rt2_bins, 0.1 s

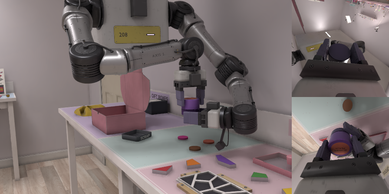R 424 33 1011, 0 0 -100, 14 99 0, 59. L 425 34 963, -79 -61 0, 61 -79 0, 58. Base. Camera 1272 -516 1165, -90 41 -13, 42 91 -3

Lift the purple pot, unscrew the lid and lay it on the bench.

0 128 128 128 128 128 164 122 128 128 128 128 128 128 124 128 128 128
